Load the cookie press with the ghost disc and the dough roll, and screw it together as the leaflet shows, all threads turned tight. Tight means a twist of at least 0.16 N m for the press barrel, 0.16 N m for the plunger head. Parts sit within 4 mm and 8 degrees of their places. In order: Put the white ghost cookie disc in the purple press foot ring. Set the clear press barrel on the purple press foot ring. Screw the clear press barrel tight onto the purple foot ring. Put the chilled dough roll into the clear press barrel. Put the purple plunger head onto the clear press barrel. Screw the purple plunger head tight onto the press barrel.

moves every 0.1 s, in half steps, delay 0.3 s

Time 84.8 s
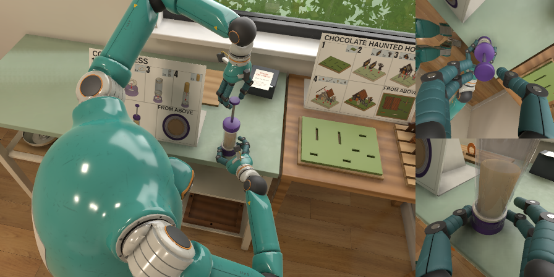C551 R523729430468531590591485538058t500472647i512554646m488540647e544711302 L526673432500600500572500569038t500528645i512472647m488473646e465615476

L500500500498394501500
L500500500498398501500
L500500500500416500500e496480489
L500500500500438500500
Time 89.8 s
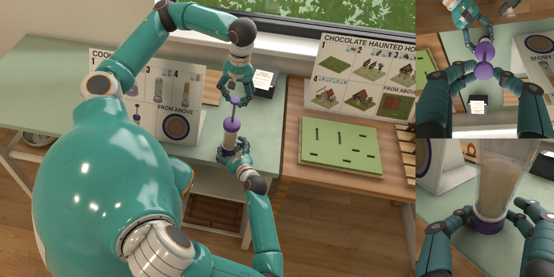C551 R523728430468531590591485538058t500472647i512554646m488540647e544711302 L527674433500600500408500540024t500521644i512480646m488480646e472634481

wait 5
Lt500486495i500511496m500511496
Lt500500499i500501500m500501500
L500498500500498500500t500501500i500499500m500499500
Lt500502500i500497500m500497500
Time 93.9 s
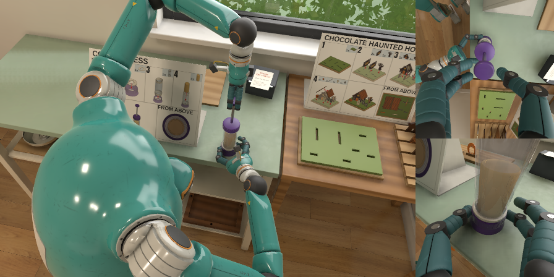C551 R523729430468531590591485538058t500472647i512554646m488540647e544711302 L527674432500600499505501600038t500528645i512473647m488473646e464612475

L500500500498464501500
L500500500500488500500
L500500500
hold
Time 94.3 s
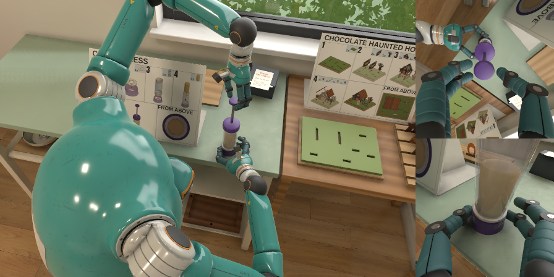C551 R523729430468531590591485538058t500472647i512554646m488540647e544711302 L526674433500600500449500586038t500528645i512473647m488473646e463608473

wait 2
Lt500496500i500505500m500504500
hold
L500500500500502500500i500505500m500504500
Lt500496501i500505500m500504500
L502500499500502500500i500505500m500504501
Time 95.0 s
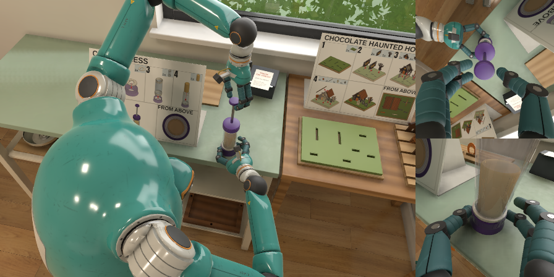C551 R523729430468531590591485538058t500472647i512554646m488540647e544711302 L527674433500600500447500585037t500527645i512473647m488474646e464608473

Lt500501500i500501500m500504500
L500500500500502500500m500505500
L500500500500504500500t500494498i500505498m500504499
L500500500500516500500t500482494i500513496m500510496
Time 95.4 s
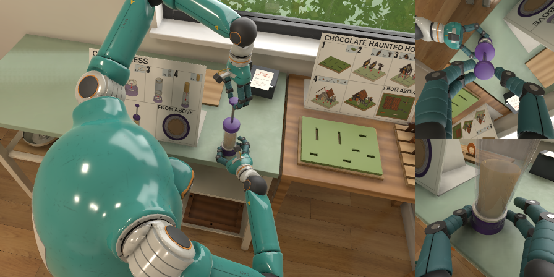C551 R523729430468531590591485538058t500472647i512554646m488540647e544711302 L527674433500600500448500586028t500524646i512478647m488478647e464608473

L500500500500534500500t500480494i500514496m500510496
L498500501502566499500t500479492i500515495m500513495e499506504
L498500501502596499500t500479492i500517494m500515495
L500500500500608500500t500480492
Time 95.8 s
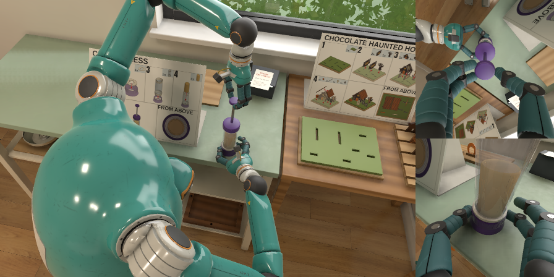C551 R523729430468531590591485538058t500472647i512554646m488540647e544711302 L527674432500600500453500588026t500523645i512479646m488481647e464609473

L501502502500610500500
L500500500501612497500e503514508
L500500500501612497500
L500500500502612499500
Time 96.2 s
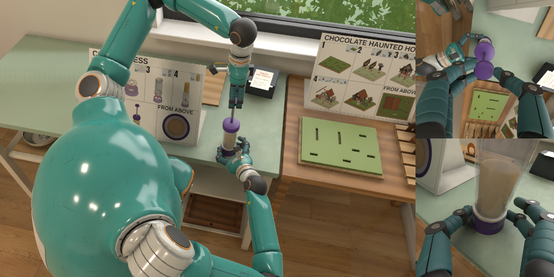C551 R523729430468531590591485538058t500472647i512554646m488540647e544711302 L527674432500600500514500599024t500522645i512479647m488481646e465612475

L500500500502612499500t500477491i500519493m500517494
L500500500502612499500t500480492i500517494m500515495
L500500500502610499500t500479491i500518493m500516494e504514505
L500500500502610499500t500476489i500520492m500518493
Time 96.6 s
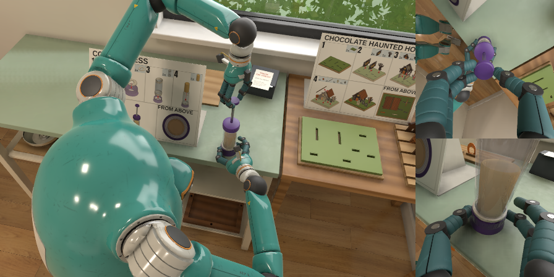C551 R523729430468531590591484538058t500472647i512554646m488540647e544711302 L527674433500600500582500557024t500522645i512479646m488481646e466615477

L500500500500612500500t500477491i500519493m500517494
L500502500500612500500t500480492i500517494m500514495
L501500502501612497500t500478491i500519493m500517494e504514505
L500500500501612497500m500516494
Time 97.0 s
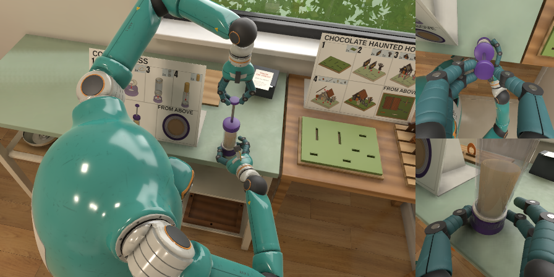C551 R523728430468531590591484538058t500472647i512554646m488540647e544711302 L527674432500600500598500479024t500522645i512479646m488481646e467619478

L500500500500610500500t500479491i500518493
L500500500500610500500t500480492i500517494m500515495
L501500502502612499500m500514495e503512503
L500500500502612499500t500479491i500518493m500515494
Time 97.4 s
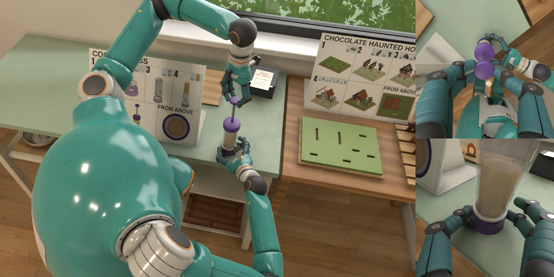C551 R523729430468531590591485538058t500473647i512554646m488540647e544711302 L527674432500600500550500414024t500522645i512479646m488481646e468623479

L500500500500612500500t500476490i500520492m500518493
L500500500500612500500t500477491i500520493m500517494
L500500500501610497500t500476490i500520492m500518493e503512503
L500500500501610497500t500477491i500520493m500517494
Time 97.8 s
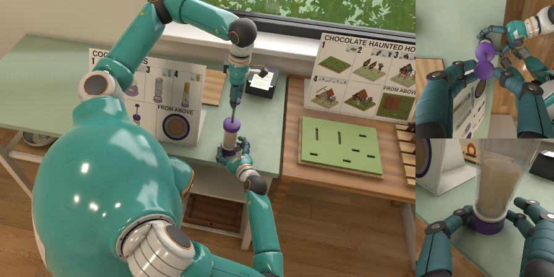C551 R523729430468531590591485538058t500472647i512554646m488540647e544711302 L527674432500600500471500404024t500522645i512479646m488481646e470627480

L500500500502612499500t500476490i500520492m500518493
L501500502502612499500t500474488i500523491m500520492
L501500502502608499500t500473487m500521491e504512501
L500500500500588500500
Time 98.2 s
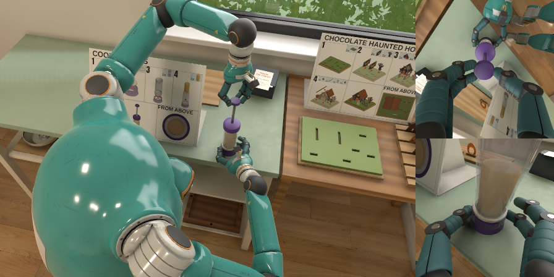C551 R523729430468531590591485538058t500473647i512554646m488540647e544711302 L527675432500600500410500456024t500522645i512479646m488481646e471630481

L499500498500564500500t500475489i500522492m500519493
L500500500500536500500t500481493i500518494m500514495
hold
hold
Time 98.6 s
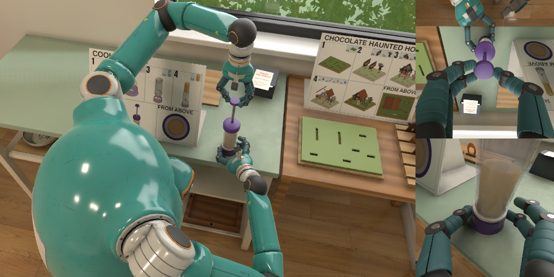C551 R523729430468531590591485538058t500472647i512554646m488540647e544711302 L527675433500600500405500530024t500521645i512479646m488481646e472634481

hold
Lt500490497i500509498m500507498
Lt500499500i500500501m500501500
Lt500501500i500499500m500499500
L500500500500498500500t500503500i500498500m500497500
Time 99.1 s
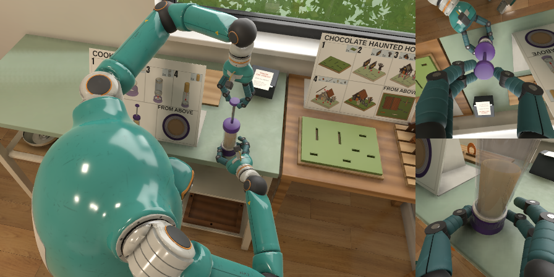C551 R523729430468531590591485538058t500472647i512554646m488540647e544711302 L527675433500600499410500545026t500522645i512478647m488480647e472635481

Lt500503499i500496499m500496499
L500500500500496500500t500505500i500495500m500493500
L500500500500484500500t500504500
L500500500500466500500t500502500m500496500
L500500500500434500500i500499500
L499500498500406500500e493482498
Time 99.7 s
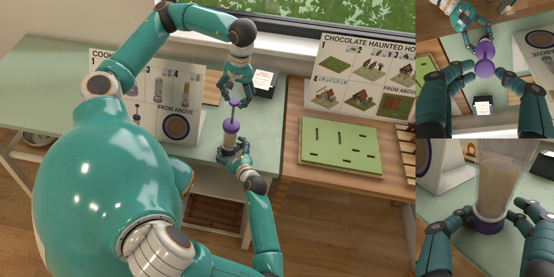C551 R523729430468531590591485538058t500472647i512554646m488540647e544711302 L527675433500600499410500543033t500526645i512475647m488476646e472634481

L499500498498394501500
L500500500498392501500
L500500500498390501500
L500498500500390500500e493480498
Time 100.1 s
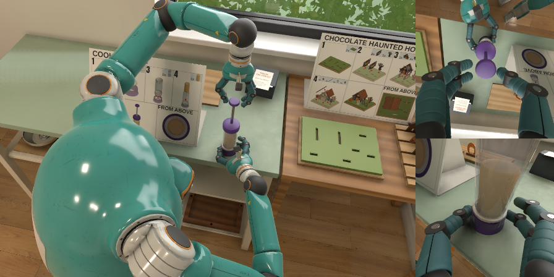C551 R523729430468531590591485538058t500472647i512554646m488540647e544711302 L527675433500600500400500499038t500528645i512473647m488472646e472632481

L500500500500392500500
L500500500498396501500
L500498500498412501500
L500500500500434500500e495488497
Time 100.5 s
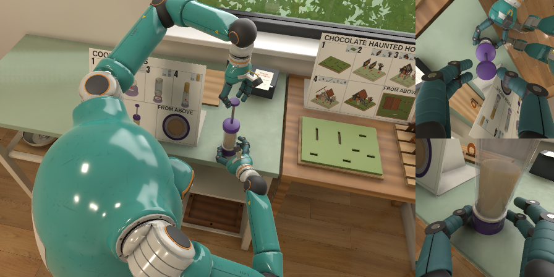C551 R523729430468531590591485538058t500472647i512554646m488540647e544711302 L527675433500600500432500427038t500528645i512473647m488472646e470629480

L499500498500464500500
hold
L500502500
hold
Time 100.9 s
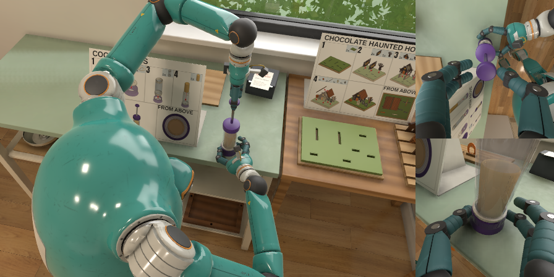C551 R523729430468531590591485538058t500472647i512554646m488540647e544711302 L527675433500600500490500401039t500528645i512473647m488472646e469626480

Lt500496500i500505499m500504500
Li500506499
L497500499500502500500t500496500i500505500m500504500
Lt500496500i500504500m500504500
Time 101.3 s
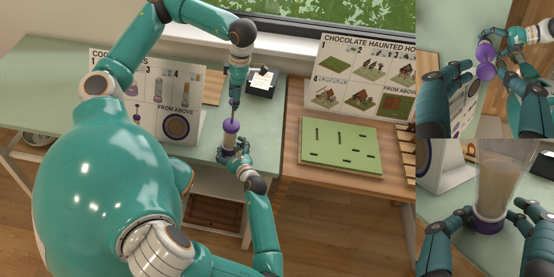C551 R523729430468531590591485538058t500472647i512554646m488540647e544711302 L527675433500600500495500400038t500528645i512473647m488472646e469626480

L498500501t500496500i500504500m500504500
L498500501500502500500t500498500i500505500m500504500
Lt500499500i500501500m500501500
Lt500489496i500508497m500507497
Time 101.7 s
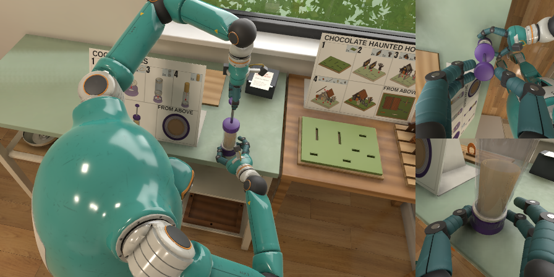C551 R523729430468531590591485538058t500472647i512554646m488540647e544711302 L526675432500600500494500400029t500524645i512478647m488477646e469626480

L500500500500504500500t500478491i500515494m500515495
L500500500500516500500t500471486i500521491m500521492
L500500500500534500500t500473487i500520492
L500500500502558499500t500473487i500521491m500521492
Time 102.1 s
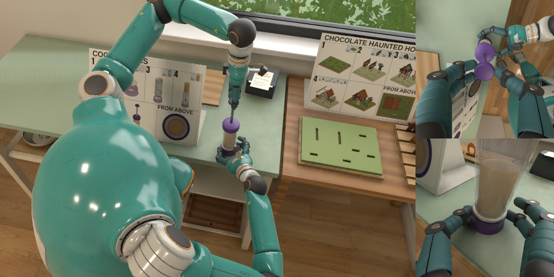C551 R523729430468531590591484538058t500472647i512554646m488540647e544711302 L526675432500600500493500400026t500523645i512480646m488479646e469626480

L500500500502576499500t500474488i500521492e503506501
L500500500500586500500
L500500500500588500500
L500500500500588500500
